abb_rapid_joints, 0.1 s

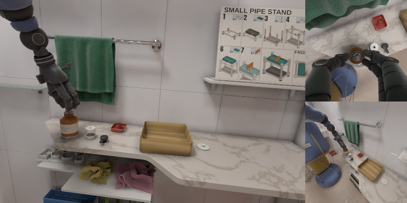R joints 133 3 -101 129 -52 7 -99, 470 237 142, 23 27 -93, 76 -65 0, 34, tips 0 -29 176, 15 27 178, -15 28 178. Torso joints 447. Camera 702 -460 345, 17 95 -25, 98 -16 7
MoveAbsJ [132.7,3.0,-100.9,128.6,-52.2,7.0,-98.6], vmax, fine, tool0;
g_MoveTo 34.1;
Set_thumb [0.0,-29.0,176.4];
Set_index [15.2,27.5,177.8];
Set_middle [-15.2,27.7,178.0];
Set_torso [447.4];

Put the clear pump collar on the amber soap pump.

MoveAbsJ [133.0,3.3,-100.6,128.4,-52.3,7.6,-98.7], vmax, fine, tool0;
g_MoveTo 35.6;
Set_thumb [0.0,-29.3,176.3];
Set_index [15.2,27.8,177.8];
Set_middle [-15.2,28.2,178.0];
